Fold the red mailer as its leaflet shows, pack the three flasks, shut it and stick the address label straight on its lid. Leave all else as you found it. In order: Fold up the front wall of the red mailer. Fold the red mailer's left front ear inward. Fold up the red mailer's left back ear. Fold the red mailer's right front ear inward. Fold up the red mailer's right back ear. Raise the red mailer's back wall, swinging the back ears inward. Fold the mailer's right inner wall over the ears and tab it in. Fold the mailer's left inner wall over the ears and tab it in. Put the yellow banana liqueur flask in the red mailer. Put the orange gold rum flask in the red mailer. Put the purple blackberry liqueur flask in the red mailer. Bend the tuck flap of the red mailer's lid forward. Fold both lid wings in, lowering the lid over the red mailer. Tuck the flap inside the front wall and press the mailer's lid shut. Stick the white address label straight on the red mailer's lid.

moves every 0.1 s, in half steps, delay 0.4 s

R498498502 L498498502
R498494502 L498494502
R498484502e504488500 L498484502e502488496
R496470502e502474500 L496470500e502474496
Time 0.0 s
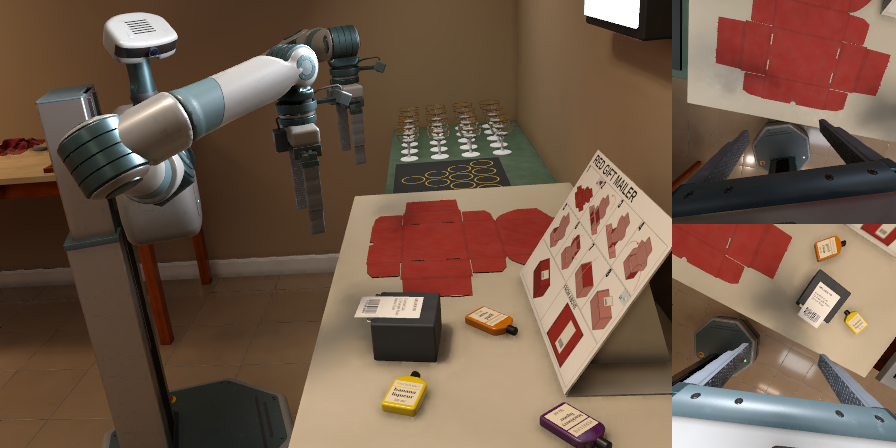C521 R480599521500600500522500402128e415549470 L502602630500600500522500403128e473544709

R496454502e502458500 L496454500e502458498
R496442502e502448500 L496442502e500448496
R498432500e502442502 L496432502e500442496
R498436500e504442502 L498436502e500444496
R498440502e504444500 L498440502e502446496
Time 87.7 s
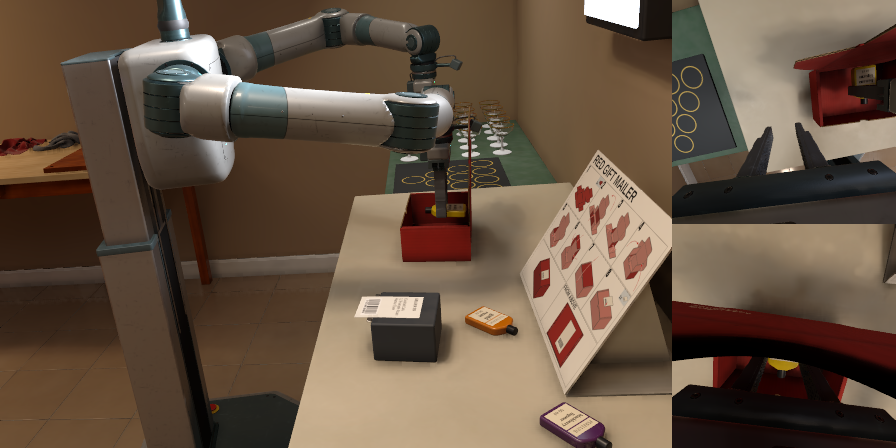C521 R553643616499600500479500402055e526567536 L553610672500600500480500402041e496533734

R498508498
R498504498500500500510
R498504498500500502506
hold
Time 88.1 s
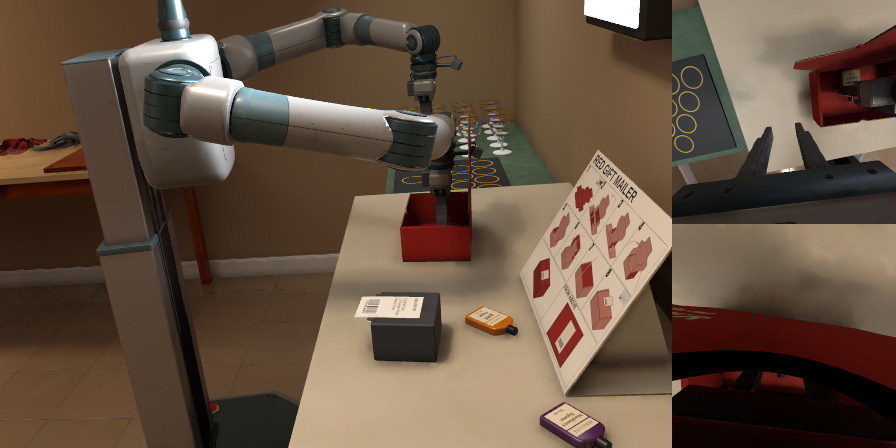C521 R553655616500600500480500402055e525572537 L553610672500600500480500402041e496533734

hold
hold
hold
hold
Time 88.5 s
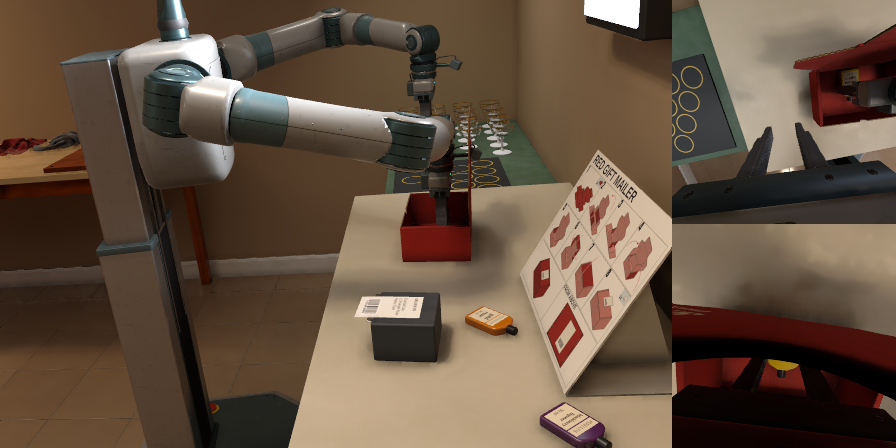C521 R553655616501600500480500402055e525572537 L553610672500600500480500402041e496533734

hold
hold
R498452498 L452498507
R498406496 L406498514
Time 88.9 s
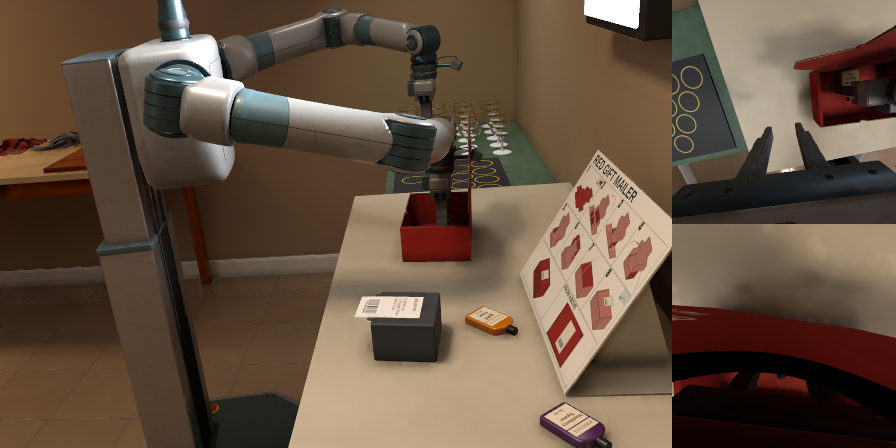C521 R553656616500600500480500402061e525573537 L554610672500600500480500402041e496533734

R496368492e514428484 L369496523e434498568
R488364484e511422476 L363496523e430498568
R475382461500506500500 L398496516
R464410435500512500500 L444498507
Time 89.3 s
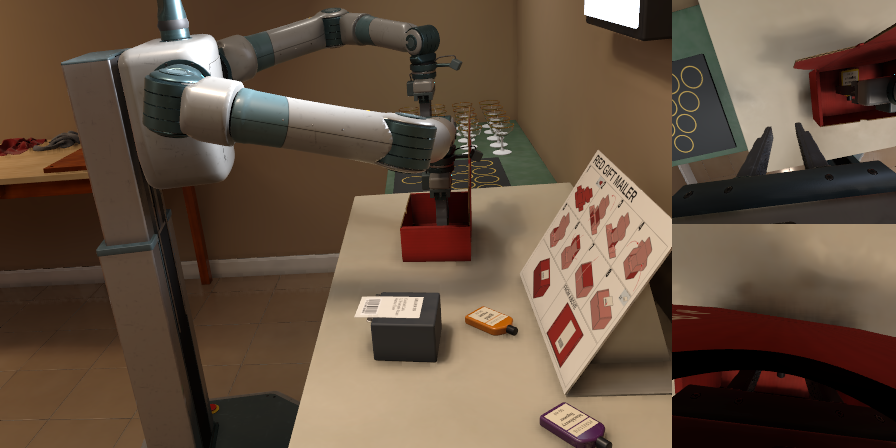C521 R553653616499600500479500402061e526570536 L550610672500600501480501402041e493533737

R450446407500520500500
R439474387500524502517 L494500496500500502500
R433494378500524502500
R431502374500524502500
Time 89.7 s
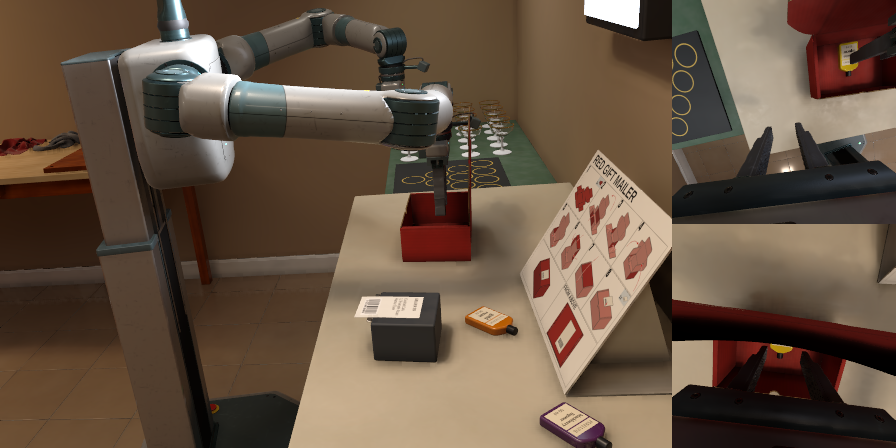C521 R551632613500600500478500402061e527558529 L531610676501600500480501402041e484532746

R439506369498526502500e451500375
R455508363498528502500
R479508360498528502500
R503510358500526502500
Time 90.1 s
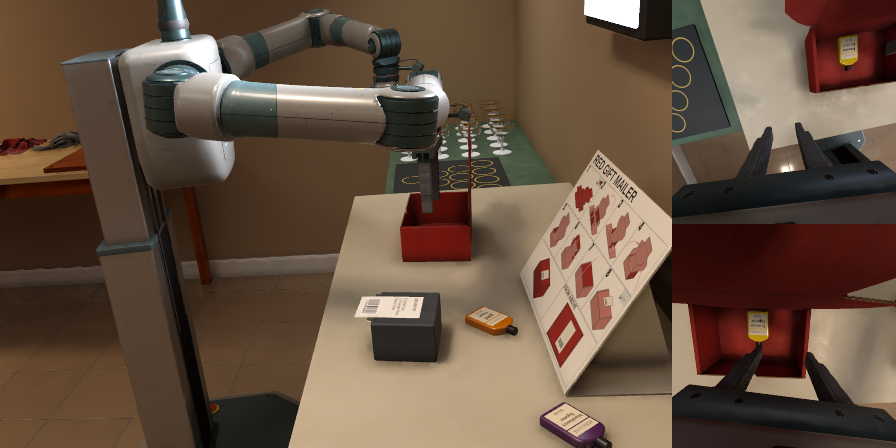C521 R542627595500600500466501406078e522557509 L530610676500600500480500402041e483532747

R523510361500526500500
R539508363500526500500
R545506365498526500500e438490421
R549506365498524500500e440490429
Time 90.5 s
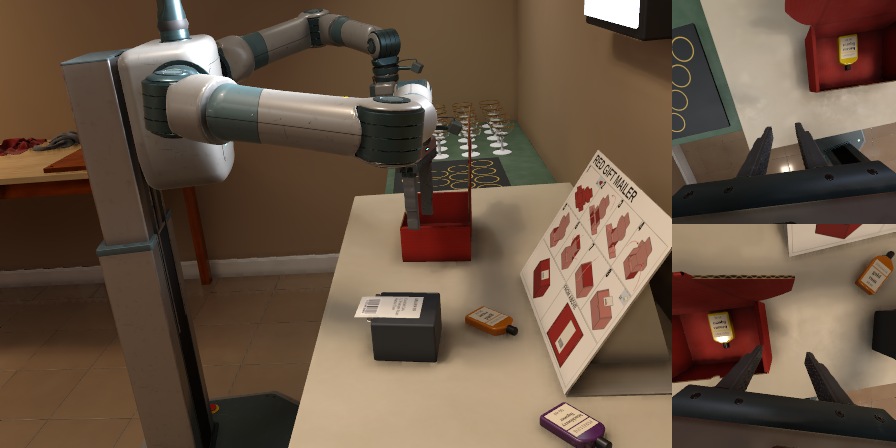C521 R535629573500600500452500412078e512557488 L529610676500600500480500402041e483532747

R549508365498524500500e445492439
R549514369500526500500e449496447
R545530377500526500500
R541548389500524498500
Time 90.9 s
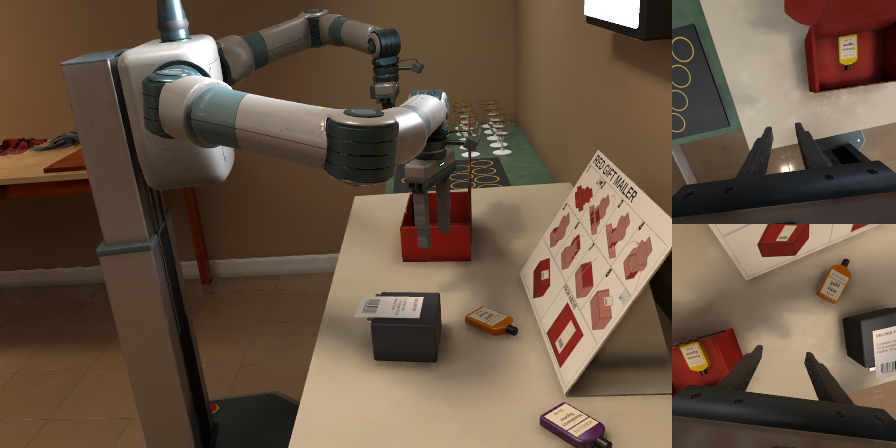C521 R542630550500600500439500420078e501556474 L530610676500600500480500402041e484532747

R536568405498522498500
R528576421498520498500
R517560450498516498500
R507532474
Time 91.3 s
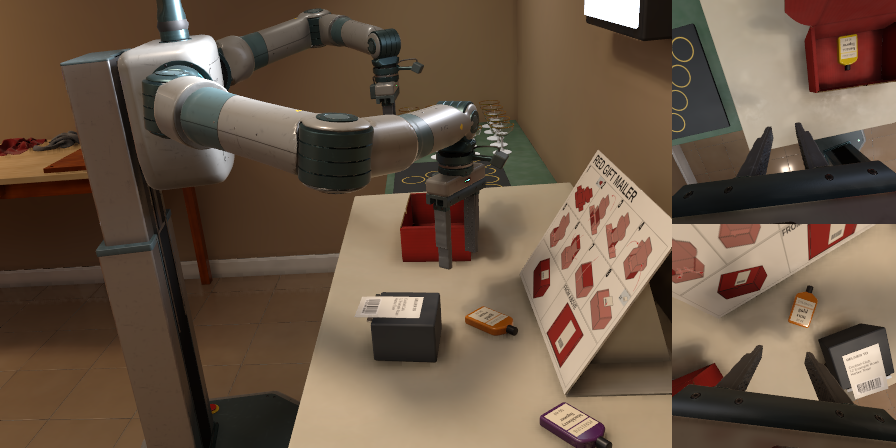C521 R550634529499600501428500430078e492556465 L529610676500600500480500402041e483533747

hold
hold
hold
hold
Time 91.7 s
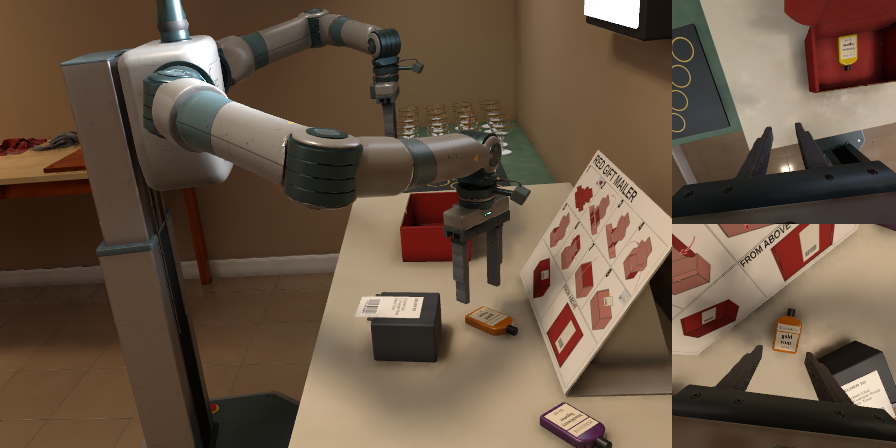C521 R554645517500600500421500438078e490561464 L530610676500600500480500402041e483533747

hold
hold
hold
R500498504
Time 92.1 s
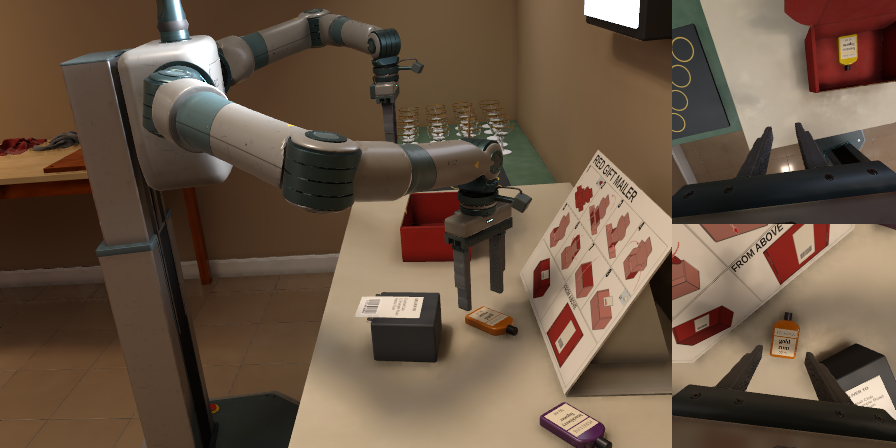C521 R555646516500600500421500439078e489561464 L530610676500600500480500402041e484533747

hold
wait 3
R498528502500500500494
R500554504
R498564502
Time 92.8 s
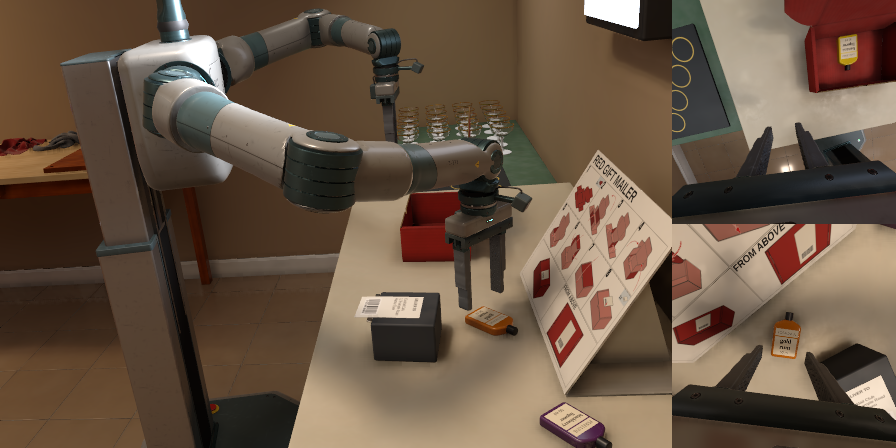C521 R555646516500600500421500439078e490561464 L530610676500600500480500402041e484533747

R498552502
R498530500
R498514502
hold
hold
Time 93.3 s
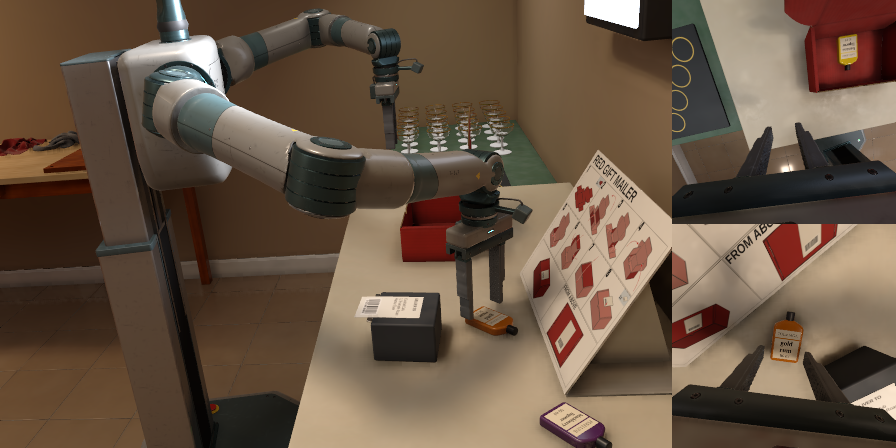C521 R555654517500600500421500439072e491565465 L530610676500600500480500402041e484533747

R498500500
R498500500500500500478
R498498500
hold
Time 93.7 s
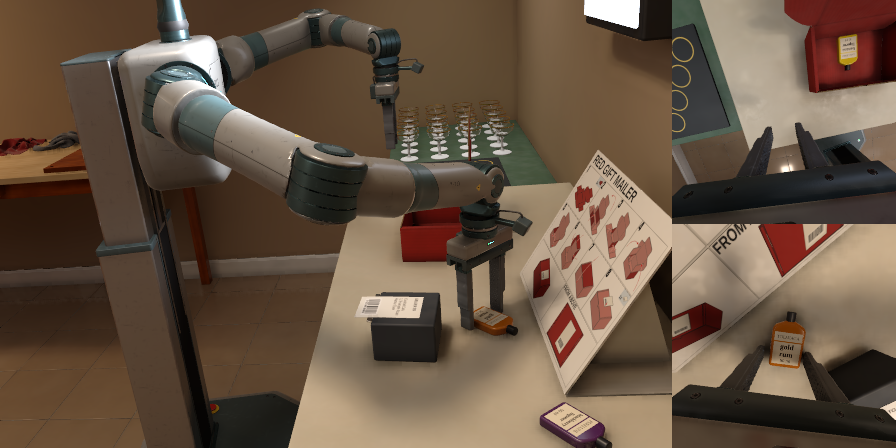C521 R555657517500600500421500439072e491566466 L529610676500600500480500402041e484533747

hold
hold
hold
hold
R498498500500500500492
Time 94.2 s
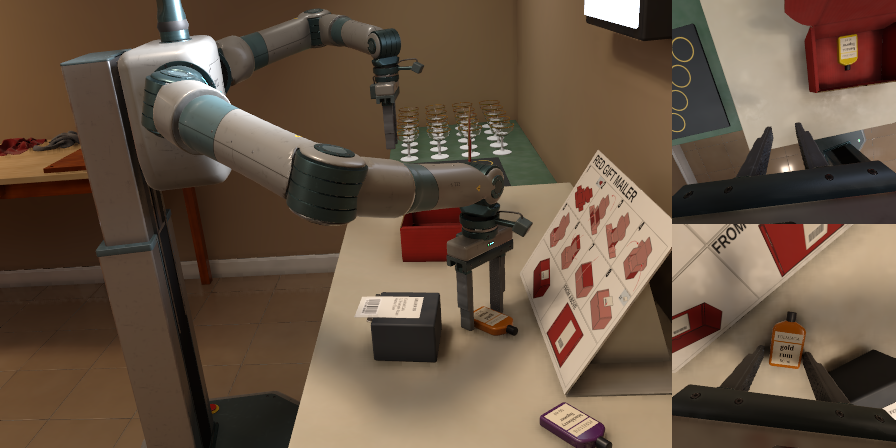C521 R555657517500600500421500439063e491566466 L530610676500600500480500402041e484533747

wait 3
R498484500e504488502
R498466500
R498426502
R496394506
R486374520500498500500
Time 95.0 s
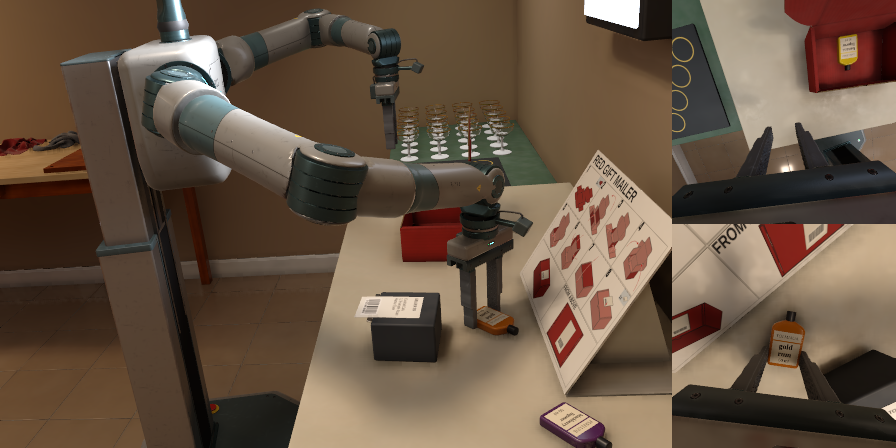C521 R555656517500600500421500439055e491566466 L530610676500600500480500402041e484532747

R477376539500496500500
R460398567500488500500e516458508
R448426591500480502500
R437458610500476502500
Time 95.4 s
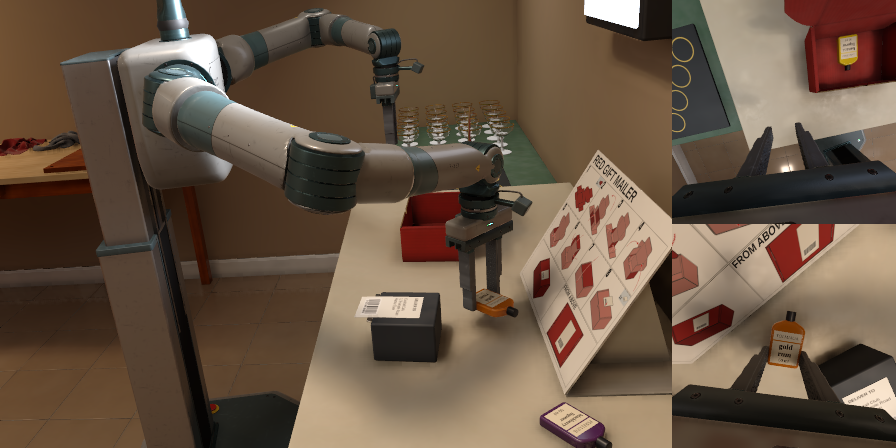C521 R555642518500600500421500439055e490559464 L530610676500600500480500402041e484532747

R433482620500476502500
R431496626500476500500
R433500628500476500500
R441502631500476500500e566510574
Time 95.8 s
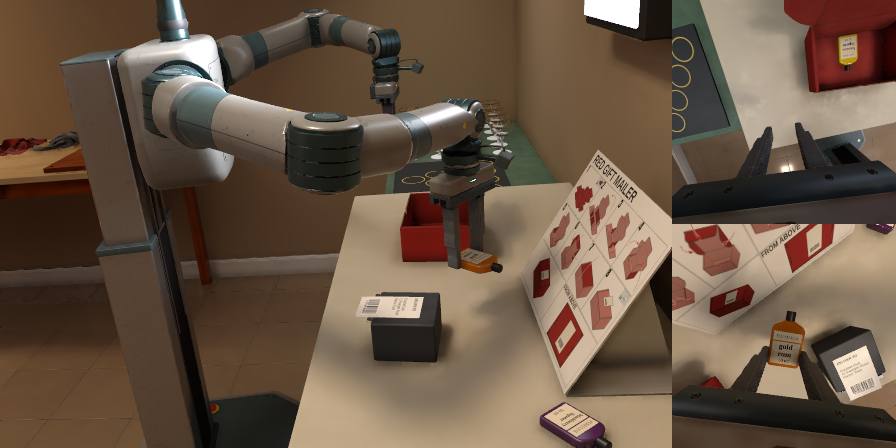C521 R548628531500600500427500432055e493554466 L529610676500600500480500402041e484532747

R453502635500476502500
R469502639502476502500
R485502640502476500500
R499502642502476500500
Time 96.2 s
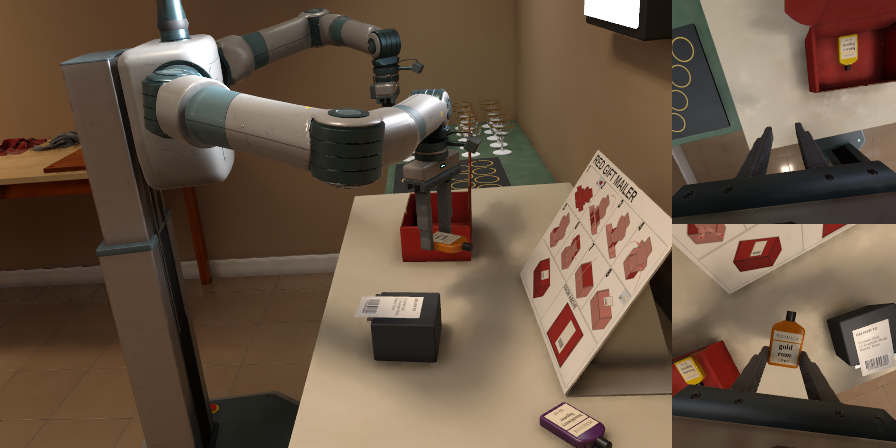C521 R537628552500600499437500423055e502556475 L530610676500600500480500402041e484532747

R511502642500476500500e569506630
R517502642500476500500
R521500640500476498500
R521500640502476498500
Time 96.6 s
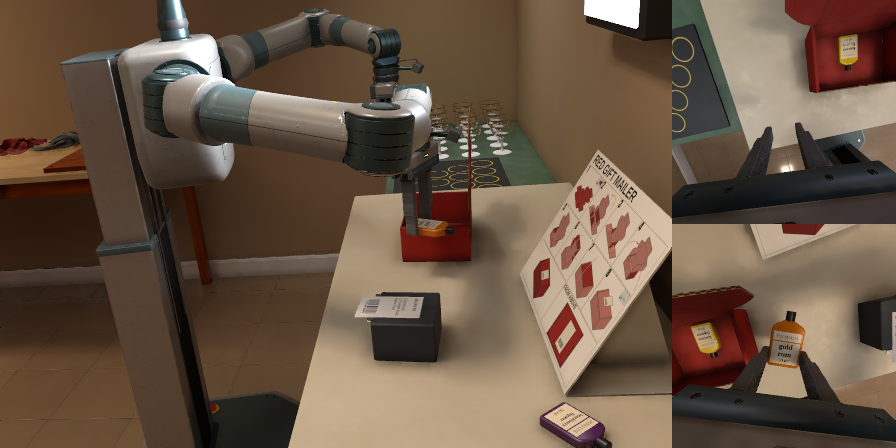C521 R534629575500600500448499415055e514558493 L530610676500600500480500402041e484532747

R521502640502476498500
R521502640502476498500
R523502639502478498500e521500640
R523502639502478498500e513500640
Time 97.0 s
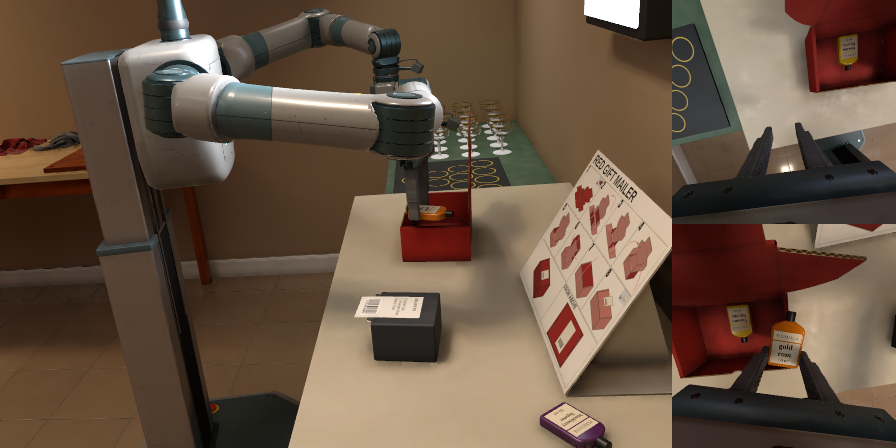C521 R537629598499600499460499408055e524558515 L530610676500600500480500402041e484532747

R521502632502478498500e507494634
R514500594502484498500e500502594
Re499500552
hold
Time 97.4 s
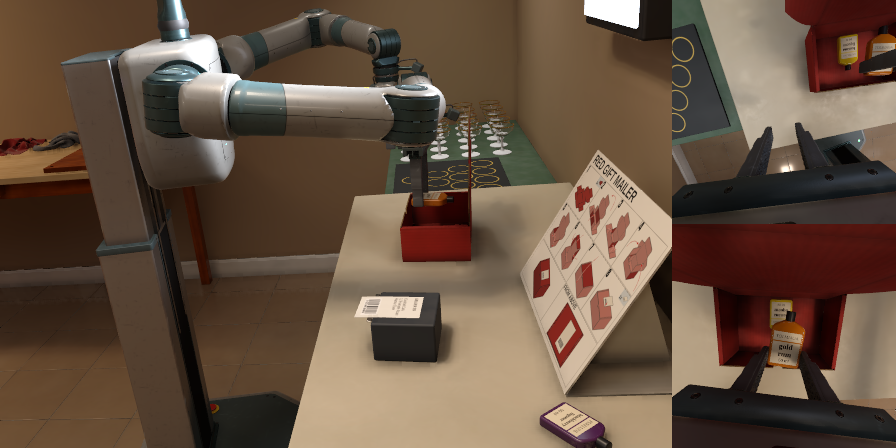C521 R542630622499600499473499404055e528559538 L530610676500600500480500402041e484532747

hold
hold
hold
R498498500
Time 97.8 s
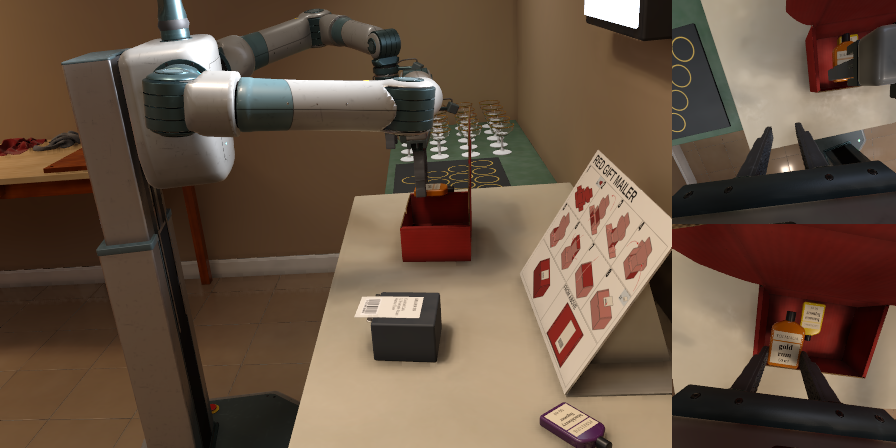C521 R544631634500600500479500402055e528559550 L530610676500600500480500402041e484532747

hold
hold
hold
hold
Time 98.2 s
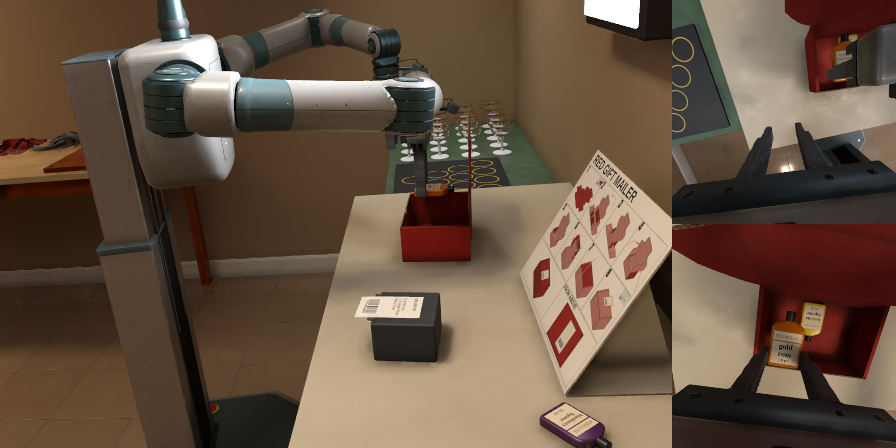C521 R544631634500600500479500402055e528559550 L530610676500600500480500402041e484532747

hold
R498498494
hold
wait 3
R498538498
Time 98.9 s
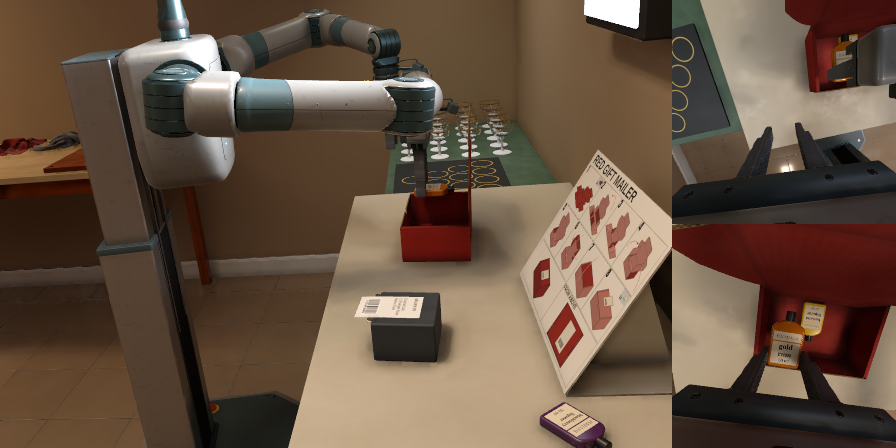C521 R544631634500600500479500402055e528559550 L530610676500600500480500402041e484532747

R498580498
R496612498
R498616498
R496596498
R498568498e490540510
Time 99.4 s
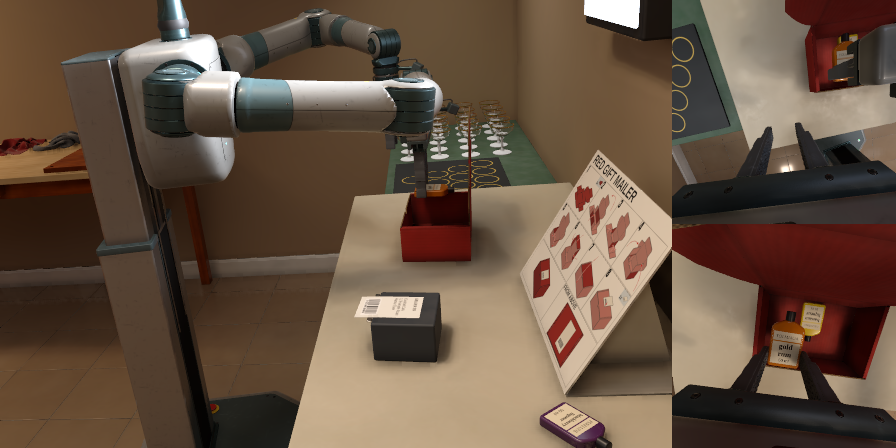C521 R544634633500600500479500402055e528562550 L529610676500600500480500402041e484532747

R498540498e494522508
R498522498e498508508
Re498506502
R498502498500500500510
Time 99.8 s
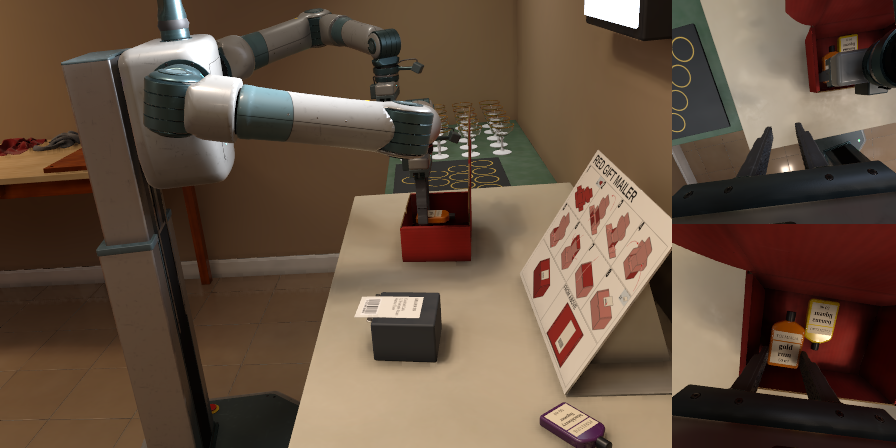C521 R543652633500600500479500402055e525572551 L530610676500600500480500402041e484532747

R498500498500500500506
hold
R498498498
hold
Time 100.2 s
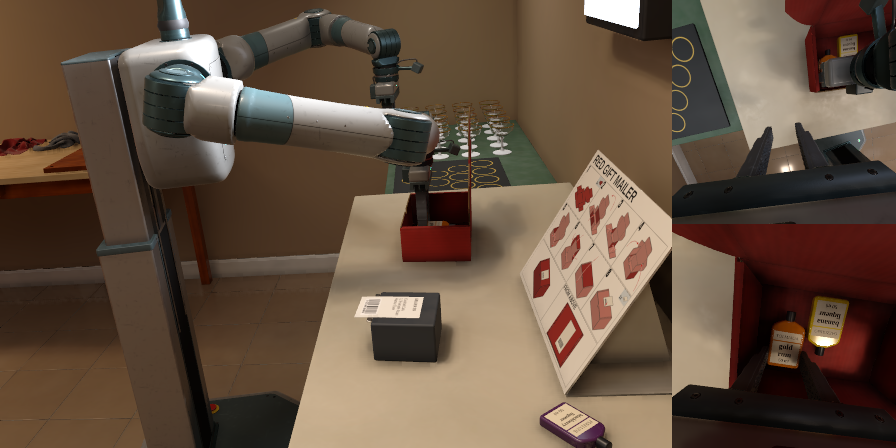C521 R543656633500600500479500402058e525573551 L530610676500600500480500402041e484532747

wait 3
R498452494
R498406488
R496368480e517426474
R491364468e517418466
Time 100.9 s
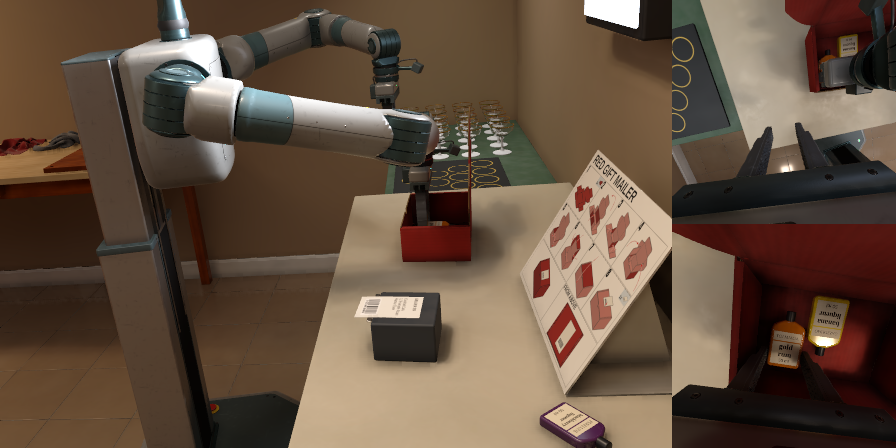C521 R543656633500600500479500402061e525574552 L530610676500600500480500402041e484532747

R485382444500504500500e511432442
R480408416500508502500e504452416
R473442389500512502500e495474392
R471472371500514502517e487488374
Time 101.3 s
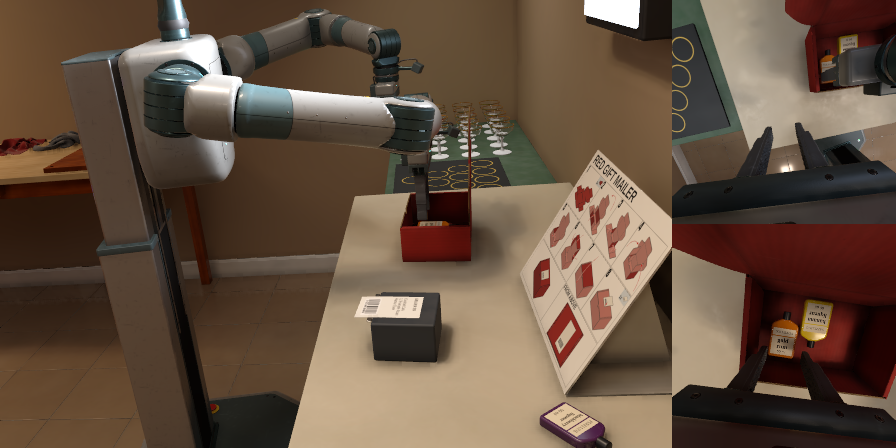C521 R543639631501600500479500402061e527564547 L530610676500600500480500402041e484532747

R469492361498516502500e479496368
R467502357498516502500
R467504357498516502500
R469506355500516500500
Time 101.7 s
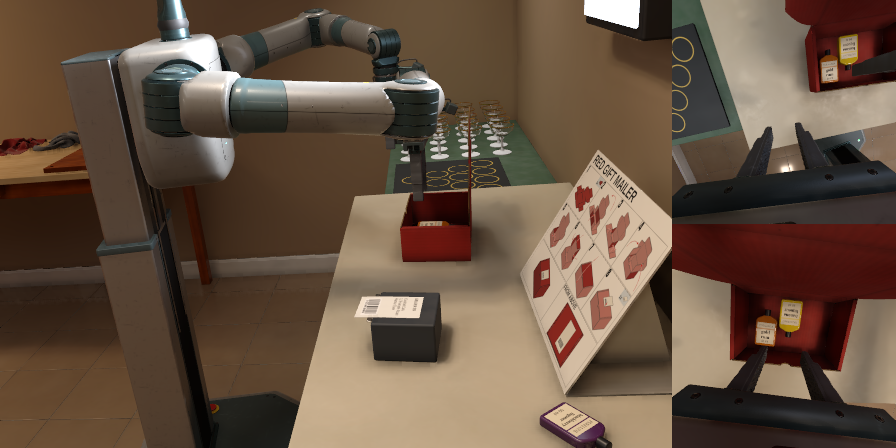C521 R540627615501600500474501403077e527557531 L530610676500600500480500402041e484532747

R477504355500516500500
R485504354500516502500
R497502354498516502500e433490376
R507502356498516502500
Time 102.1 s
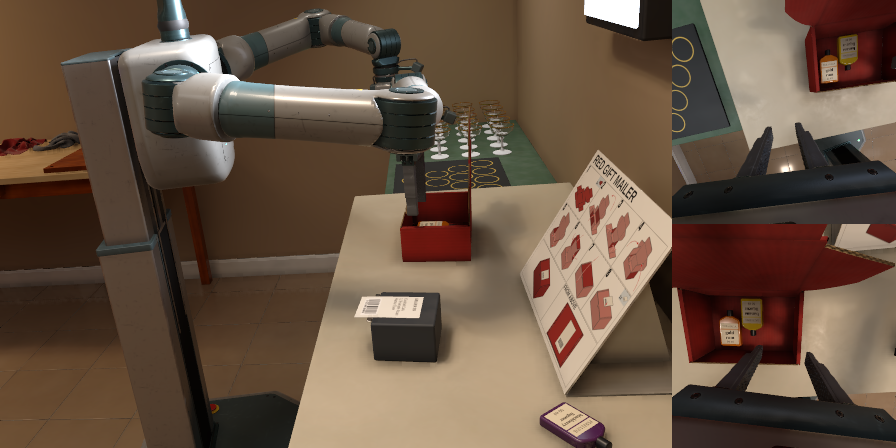C521 R535627592500600500465500406078e521557508 L530610676500600500480500402041e483532747

R515500356498516500500
R521500355498516500500
R523498355498516500500
R525498357500516500500
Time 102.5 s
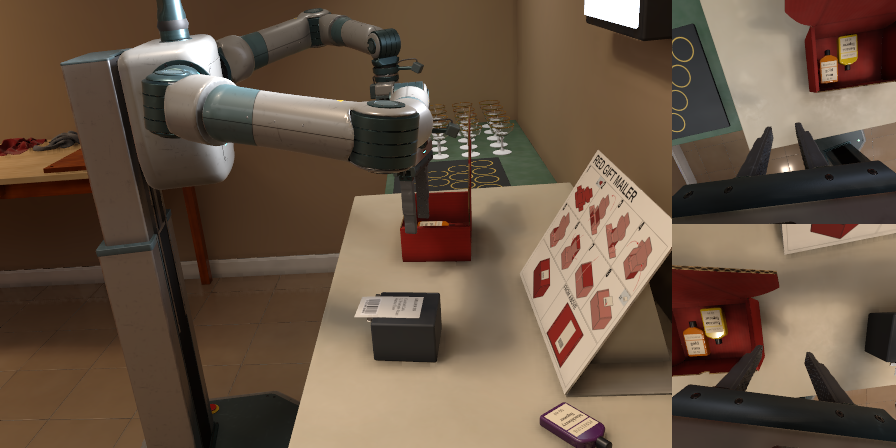C521 R534628565500600500456500410078e510556486 L530610676500600500480500402041e483532747

R527498357500516500500e424486426
R527498357500516500500e426486434
R527498357498516500500e431484442
R527496357498516498500
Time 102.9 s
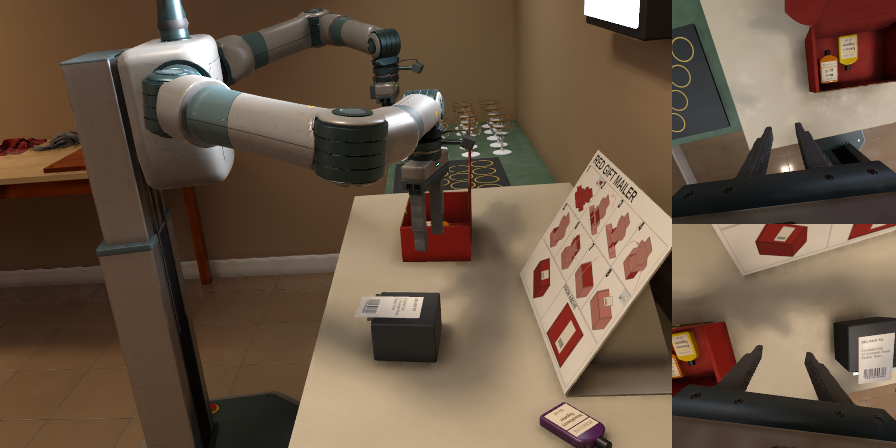C521 R538628544500600500449500414078e497555470 L530610676500600500480500402041e484532747

R527496357498516498500
R527498359498516500500
R527498359500514500500
R527498359500516500500
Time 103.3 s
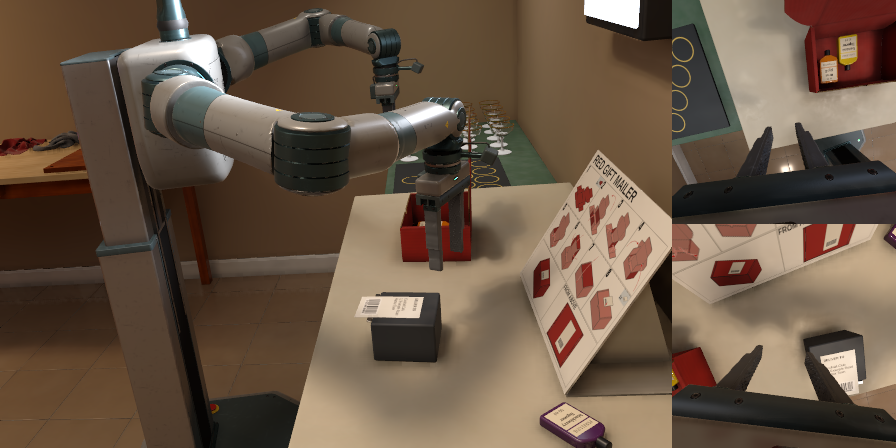C521 R542628521500600500441500419078e484553459 L530610676500600500480500402041e484532747

R525498357498516498500
R525498357498516498500e474494485
R525498357498516498500e480492488
R527496357498516500500e488494494
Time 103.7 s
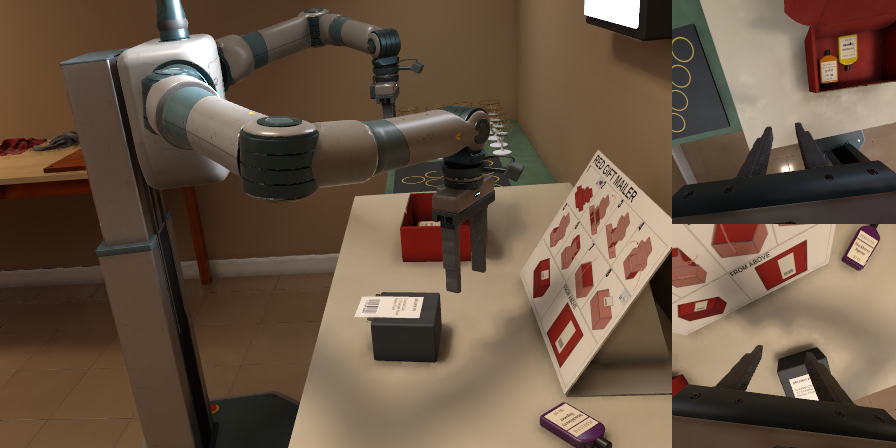C521 R547628497499600501434500425078e475552453 L530610676500600500480500402041e484532747

R527496359498516500500e500496500
R527498361498516500500
R529500367498514498500
R535508379498514498500
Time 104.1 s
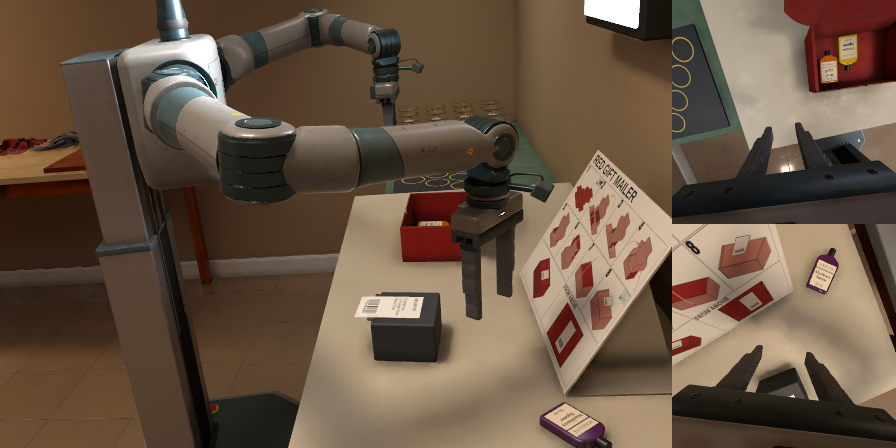C521 R552628473500600501427500431078e470551450 L530610676500600500480500402041e484532747

R544530405498514498500
R552554433498514500500
R553580457498514500500
R547592471496512500500
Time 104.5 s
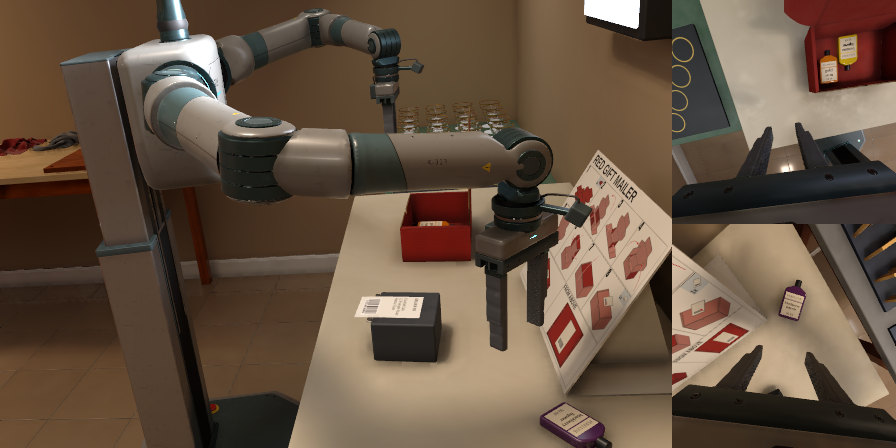C521 R557629451500600501422500438078e472551451 L530610676500600500480500402041e484532747

R530572483496508498500
hold
R504512500498502498500
hold
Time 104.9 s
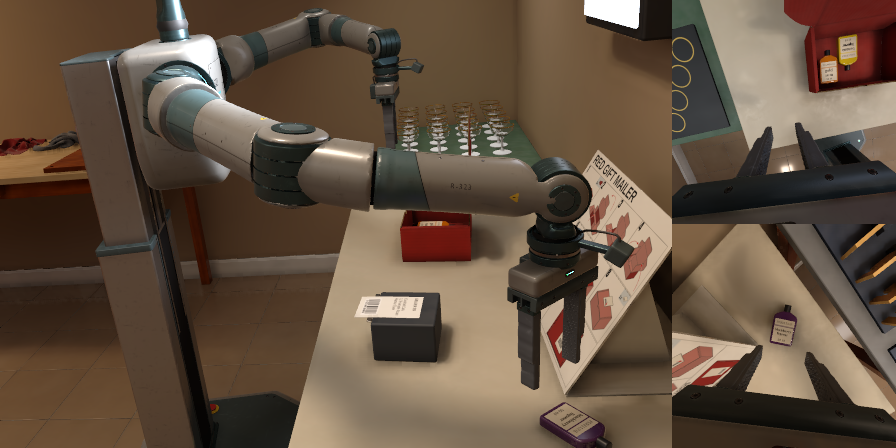C521 R565640441499600501417500444078e484557459 L530610676500600500480500402041e484532747

hold
hold
hold
hold
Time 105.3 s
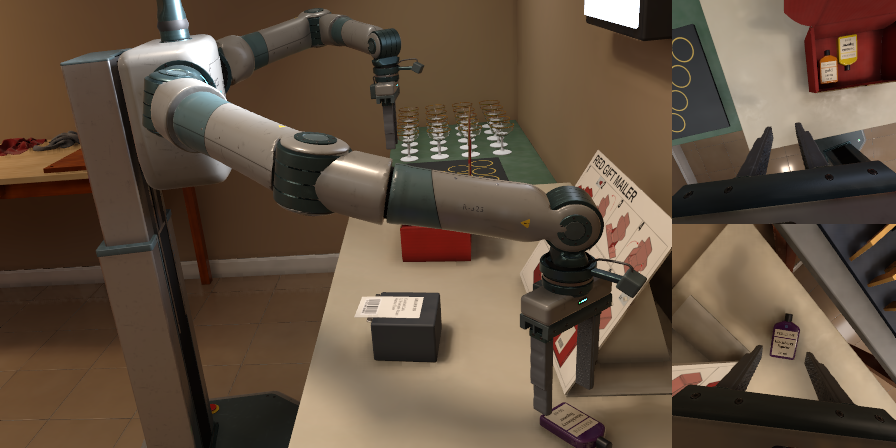C521 R567645439500600500416500446078e486560461 L529610676500600500480500402041e484532747

hold
hold
hold
R498494506
hold
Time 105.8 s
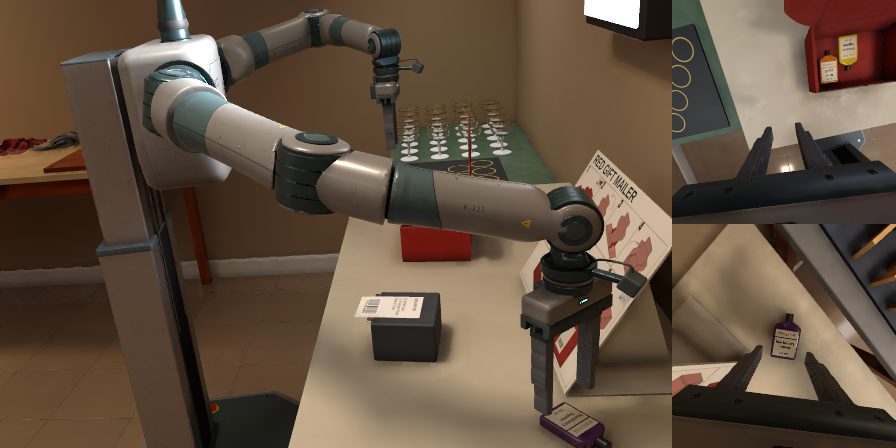C521 R567646439500600500416500446078e487560461 L530610676500600500480500402041e484532747

hold
R496496504
hold
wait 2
R498528504500502500494
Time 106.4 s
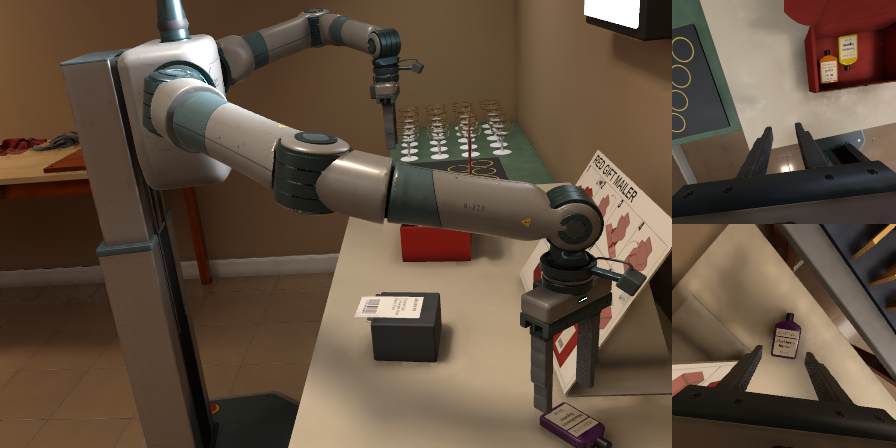C521 R567645440500600500416500446078e486560461 L530610676500600500480500402041e484532747

R498554504500504500500
R498564506e519530524
R498550502
R498528502
R498512502
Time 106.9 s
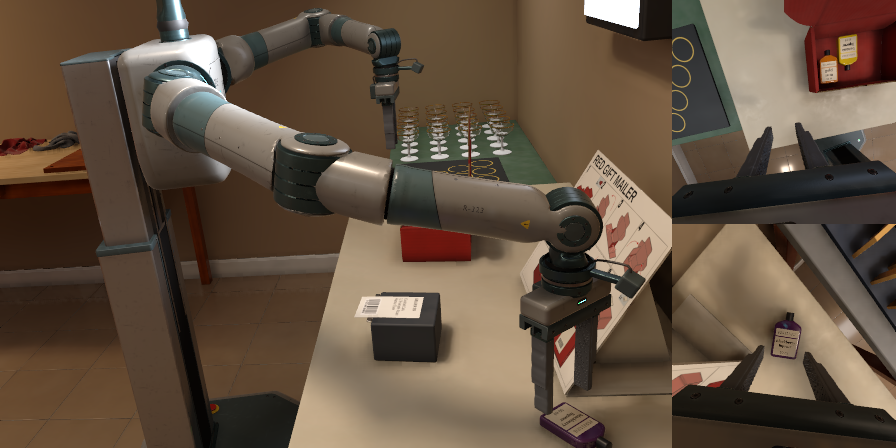C521 R567649440499600500416500446072e487562462 L529610676500600500480500402041e484532747

hold
R496500502
hold
R496498502500500500478
